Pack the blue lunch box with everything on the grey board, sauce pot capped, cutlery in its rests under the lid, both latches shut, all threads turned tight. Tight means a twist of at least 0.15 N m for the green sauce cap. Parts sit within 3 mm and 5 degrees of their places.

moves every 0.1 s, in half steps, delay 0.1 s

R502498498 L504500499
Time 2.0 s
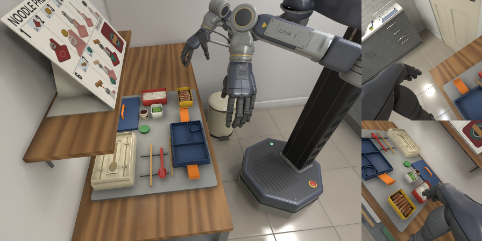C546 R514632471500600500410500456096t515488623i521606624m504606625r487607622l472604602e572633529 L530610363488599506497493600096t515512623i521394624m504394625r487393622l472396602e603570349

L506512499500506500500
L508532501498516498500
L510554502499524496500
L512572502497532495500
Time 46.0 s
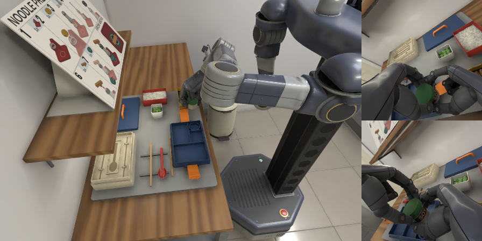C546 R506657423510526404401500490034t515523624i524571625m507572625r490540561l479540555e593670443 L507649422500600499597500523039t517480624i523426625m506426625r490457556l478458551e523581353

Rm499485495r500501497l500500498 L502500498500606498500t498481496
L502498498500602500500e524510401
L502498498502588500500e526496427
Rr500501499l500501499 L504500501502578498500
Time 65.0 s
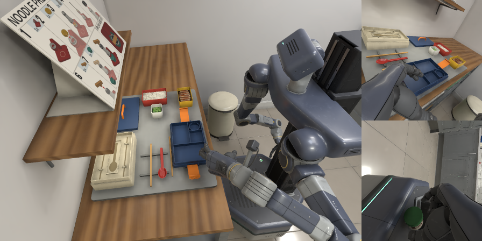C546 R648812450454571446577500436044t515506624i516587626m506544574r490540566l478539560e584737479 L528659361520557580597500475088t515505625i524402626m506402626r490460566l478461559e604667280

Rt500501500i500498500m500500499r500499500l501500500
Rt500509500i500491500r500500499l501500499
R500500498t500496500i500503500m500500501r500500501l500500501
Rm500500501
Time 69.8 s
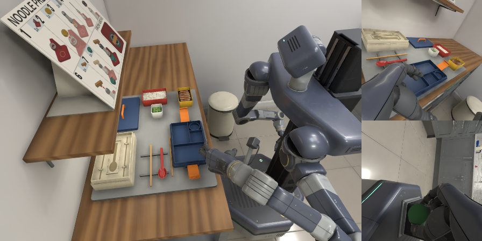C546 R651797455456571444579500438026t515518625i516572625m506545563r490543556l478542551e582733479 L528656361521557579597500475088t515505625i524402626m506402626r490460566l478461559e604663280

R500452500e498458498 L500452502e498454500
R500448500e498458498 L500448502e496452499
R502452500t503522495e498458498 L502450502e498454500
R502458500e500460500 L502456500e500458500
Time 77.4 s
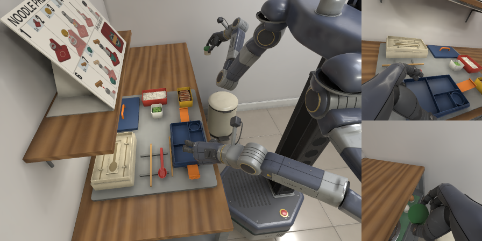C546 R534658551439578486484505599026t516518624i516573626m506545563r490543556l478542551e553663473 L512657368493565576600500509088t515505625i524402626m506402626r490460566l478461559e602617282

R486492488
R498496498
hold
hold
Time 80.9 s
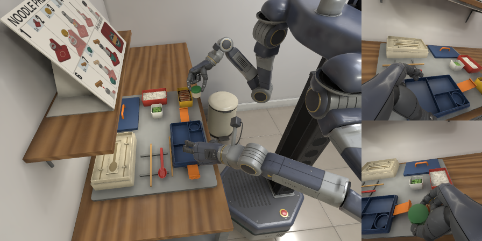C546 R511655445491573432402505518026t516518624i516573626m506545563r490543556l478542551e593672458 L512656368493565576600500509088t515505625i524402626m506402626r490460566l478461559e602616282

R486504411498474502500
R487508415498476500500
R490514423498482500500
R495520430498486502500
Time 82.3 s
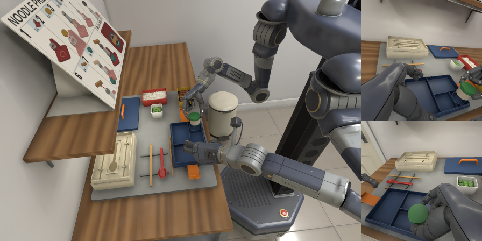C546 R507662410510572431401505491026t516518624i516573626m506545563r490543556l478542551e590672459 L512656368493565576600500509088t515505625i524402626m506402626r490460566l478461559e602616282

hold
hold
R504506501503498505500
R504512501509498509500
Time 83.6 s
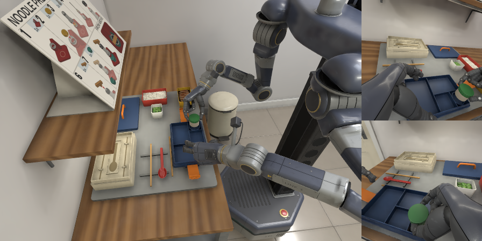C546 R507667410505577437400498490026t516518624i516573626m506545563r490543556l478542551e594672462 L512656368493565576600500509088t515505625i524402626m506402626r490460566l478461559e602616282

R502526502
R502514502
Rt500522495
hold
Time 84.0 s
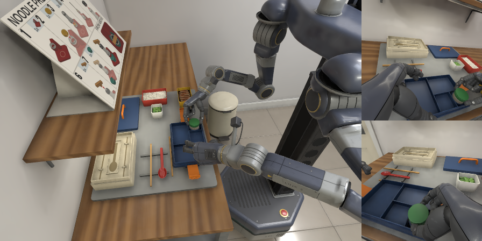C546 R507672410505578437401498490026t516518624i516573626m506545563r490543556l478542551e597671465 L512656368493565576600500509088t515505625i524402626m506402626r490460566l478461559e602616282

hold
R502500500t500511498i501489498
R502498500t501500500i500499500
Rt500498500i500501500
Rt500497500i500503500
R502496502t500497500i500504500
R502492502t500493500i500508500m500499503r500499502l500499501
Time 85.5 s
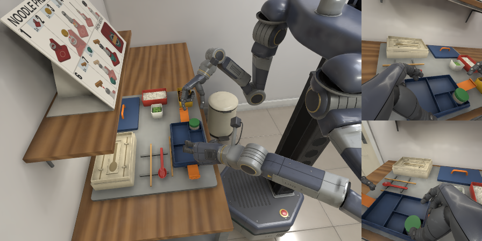C546 R507654416505578437400498490037t515511624i516583626m506543574r490540565l478540558e584672455 L512656368493565576600500509088t515505625i524402626m506402626r490460566l478461559e602616282

Rl501500501
hold
hold
Rl500499501
R500500500
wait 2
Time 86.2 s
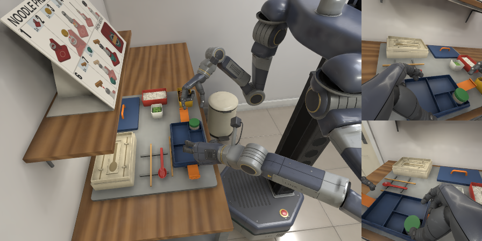C546 R507654417505578437401498490037t515511624i515583626m506543574r490540566l479539559e583672455 L512656368493565576600500509088t515505625i524402626m506402626r490460566l478461559e602616282

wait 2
R502498500
R500494502498500502500
R498490502497500504500
R496488501497500504500
R493484503497500504500
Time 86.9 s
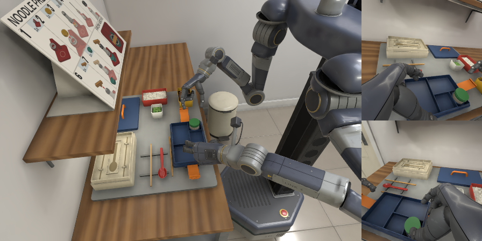C546 R506653416504577437401497490037t515511624i515583626m506543574r490540566l478539560e583672454 L512656368493565576600500509088t515505625i524402626m506402626r490460566l478461559e602616282

R491480505497500506500
R491478505495500507500e484500499
R489476504495500507500e483500505
R489472508497500508500e479498505
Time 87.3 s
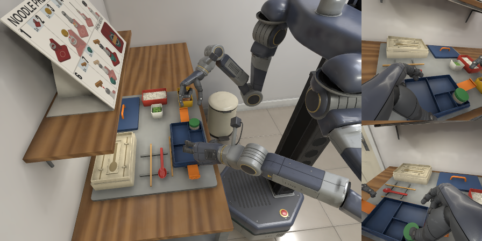C546 R504649417501576435401493490037t515511624i515583626m506543574r490540566l478539560e580672453 L512656368493565576600500509088t515505625i524402626m506402626r490460566l478461559e602617282

R489470508496498510500e477496506
R486470510498500510500e476498510
R486470514498500510500e475498514
R487470518498500512500e477496519
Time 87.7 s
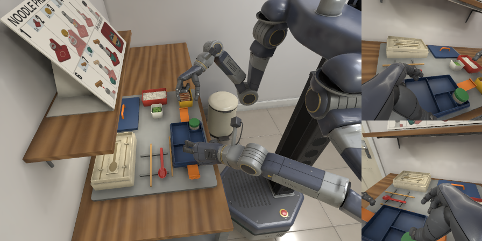C546 R500643418496574433401486490037t515511624i515583626m506543574r490540566l478539560e575671455 L512656368493565576600500509088t515505625i524402626m506402626r490460566l478461559e602616282

R487470520500500512500e476496523
R488472522502500511500e474494526
R490474525504500511500e477494531
R492478527506500511500e480494535
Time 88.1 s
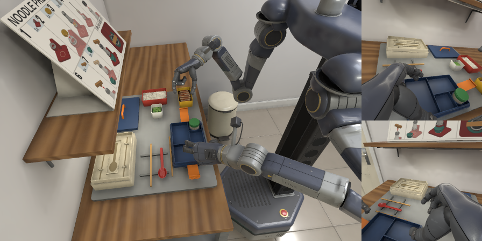C546 R497636422490574434403478490037t515511624i515583626m506543574r490540566l478539560e569670460 L512656368493565576600500509088t515505625i524402626m506402626r490460566l478461559e602616282

R493482529507500509500e482492540
R497486532509500507500e487492544
R499492534511500506500e492490547
R500498536512500504500e496490550
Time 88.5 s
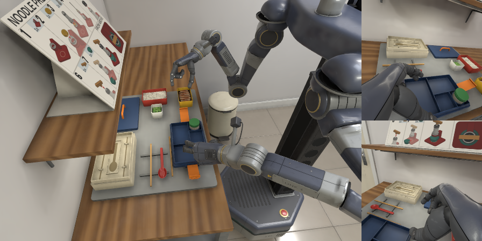C546 R495633428485577438405472488037t515511624i515583626m506543574r490540566l478539560e565669468 L512656368493565576600500509088t515505625i524402626m506402626r490460566l478461559e602616282

R502504537512500502500e502490553
R504508539512502500500e508488554
R508512540512502498500e514488553
R510518540511502496500e518488550
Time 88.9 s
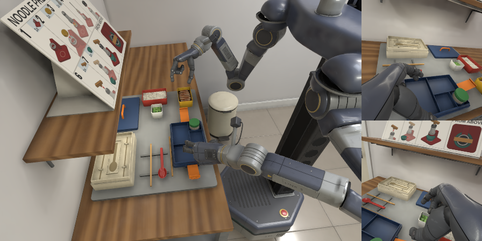C546 R495634437483582446405471486037t515511624i515583626m506543574r490540566l478539560e566666480 L512656368493565576600500509088t515505625i524402626m506402626r490460566l478461559e602616282

R512522540511502494500e523486548
R516526539511502492500e527484547
R518528539512502490500e530484543
R520530538510504489500e532486540
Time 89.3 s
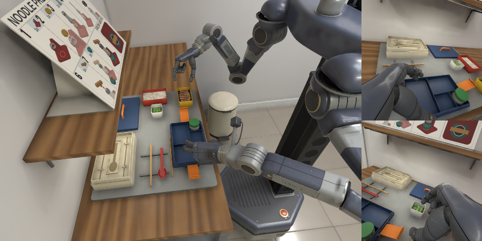C546 R497639446486587453404477485037t515511624i515583626m506543574r490540566l478539560e571664490 L512656368493565576600500509088t515505625i524402626m506402626r490460566l478461559e602616282

R521530536508504489500e535486536
R523528532506504487500e533486532
R524528530506502487500e532486527
R524528528506502489500e533488523
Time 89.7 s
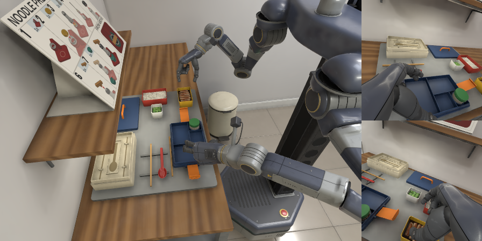C546 R502646454493591459402487487037t515511624i515583626m506543574r490540566l478539560e579661498 L512656368493565576600500509088t515505625i524402626m506402626r490460566l478461559e602616282

R523524524504504490500e531490519
R521520520502504490500e528490517
R520518517502502490500e522490512
R516516515501502492500e519492509
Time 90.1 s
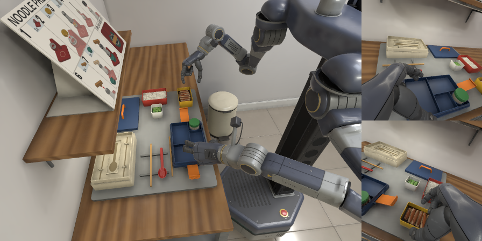C546 R507651459499592462401495489037t515511624i515583626m506543574r490540566l478539560e587659502 L512656368493565576600500509088t515505625i524402626m506402626r490460566l478461559e602617282

R513512510501502494500e515494508
R509508507e511496506
R507504505
hold
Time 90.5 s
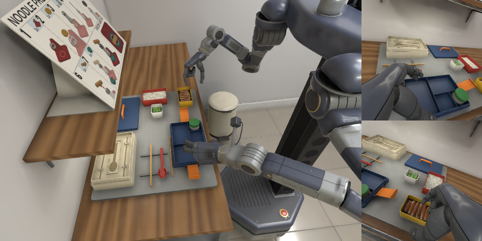C546 R510654461503593462400500490037t515511624i515583626m506543574r490540566l478539560e590658503 L512656368493565576600500509088t515505625i524402626m506402626r490460566l478461559e602617282

hold
hold
R506512499508500499500 L488500522490510500500t500505499i500494499m500494500
R513524496516500501500 L475498545480520499500i500495499
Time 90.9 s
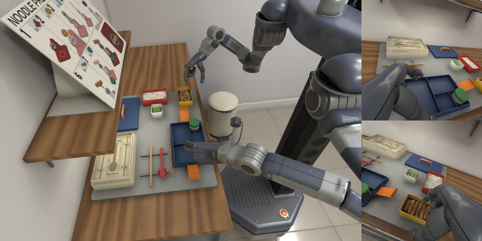C546 R510655462503593463400500490037t515511624i515583626m506543574r490540566l478539560e591658503 L512657368493565575600500509088t515505625i524402626m506402626r490460566l478461559e602617282

R513528496516500501500 L464498563472528500500t500506499i500494499m500493500e370478506
R511526498514500500500 L458500574467534503500i500497499e349462520
L455500582465536507500e346456538
R504504501504500501500 L456498584464536508500t500501500e353454558
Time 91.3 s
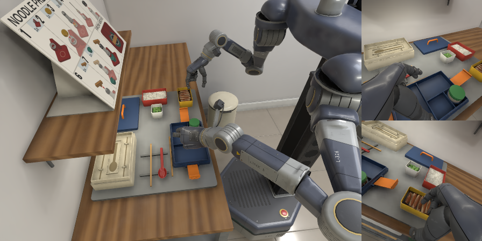C546 R512661461503596474400501490037t515511624i515583626m506543574r490540566l478539560e594660500 L503657382509581559599500485096t515511623i524395625m506395626r490460566l478461559e576612284

L458496584466536511500e370454568
L460498585466538513500e381458584
L460500585467538515500e396458591
R502498500 L460500585469536517500
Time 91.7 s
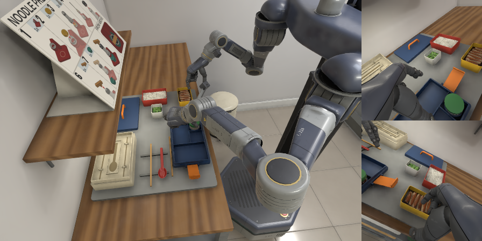C546 R512661461503597475400501490037t515511624i515583626m506543574r490540566l478539560e594660500 L494658400515594531591500458096t515512623i524399626m506394626r490460566l478461559e546602299

L460500583470536522500
L463500581472536524500
L463500579472536524500e449482603
L463502579474536526500e459484603
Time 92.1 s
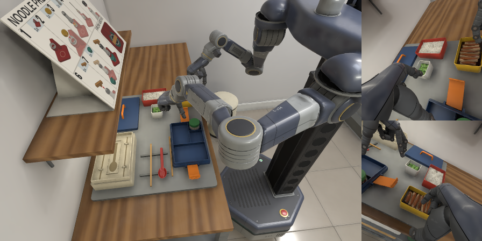C546 R512661462503597475400501490037t515511624i515583626m506543574r490540566l478539560e594660500 L484658417505600506575500434096t515512623i524399626m506394626r490460566l478461559e530596320

L463502579477538529500e470490597
L465504579479538529500e479496592
L465502578481536531500
L464504575482536534500
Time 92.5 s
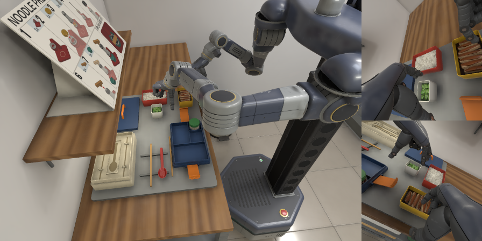C546 R512661462503597475400501490037t515511624i515583626m506543574r490540566l478539560e594660500 L475659435483598489553500415096t515512623i524399626m506394626r490460566l478461559e522593342

L464504573486538534500
L466506574488538535500e501516571
L466508574490536535500e505518572
L467514568492534535500e508528562
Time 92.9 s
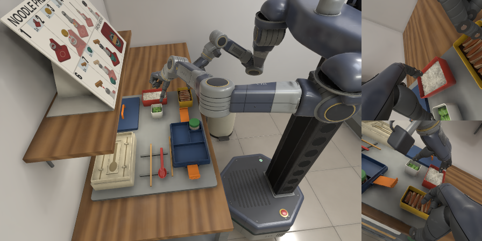C546 R512661462503597475400501490037t515511624i515583626m506543574r490540566l478539560e594660500 L465660452456589487527500404096t515512623i524399626m506394626r490460566l478461559e522596360

L474526550498526528500e509534544
L483534530499518518500
L493522509
L500506500502502502500
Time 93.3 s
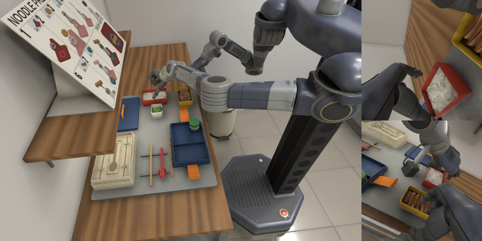C546 R512661462503597475400501490037t515511624i515583626m506543574r490540566l478539560e594660500 L459665462439579493510499400096t515512623i524399626m506394626r490460566l478461559e523602371

hold
hold
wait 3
R503500496
hold
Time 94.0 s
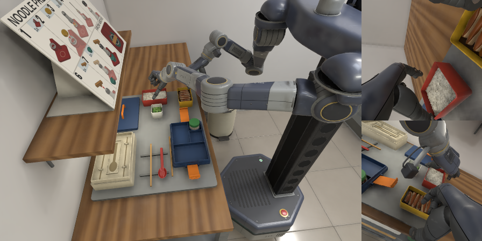C546 R512661462503597475400501490037t515511624i515583626m506543574r490540566l478539560e594660500 L459666462439579494510500400096t515512623i524399626m506394626r490460566l478461559e523603371

hold
R502498498
hold
Ri501501500m500500501
Rt499495501i502507501m499501512
Rt499486501i505513501m498514535
Rt500480499i506520498m499544547
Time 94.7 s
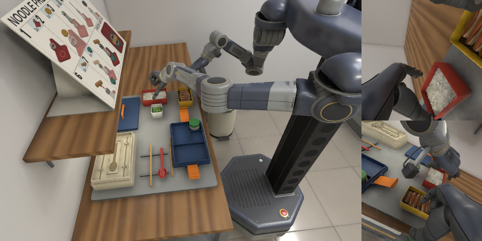C546 R512661461503597475400501490039t515510625i515585626m506543577r490540566l478539560e594660500 L459666462439579494510500400096t515512623i524399626m506394626r490460566l478461559e523603371

Rt500482497i506513498m501558538
Ri505510498m502545517
Rt500495499m502526502
Rm500510500
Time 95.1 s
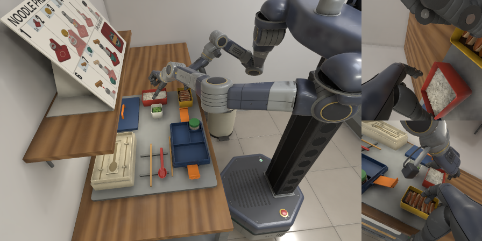C546 R512661461503597475400501490095t515489623i522604625m506596626r490540566l478539560e594660500 L459666462439579494510500400096t515512623i524399626m506394626r490460566l478461559e523603371

Rm500506500
hold
L505508497
L505524497500500502500
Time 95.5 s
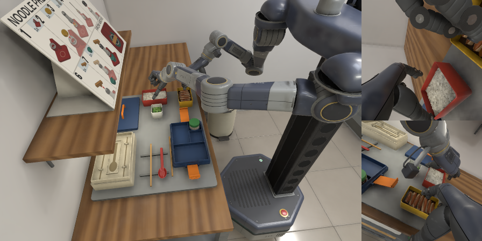C546 R512661461503597475400501490096t515488623i524606624m506606626r490540566l478539560e594660500 L459666462439579494510500400096t515512623i524399626m506394626r490460566l478461559e523603371

L503534496
L502532498
L504520499
L505510497i501496499
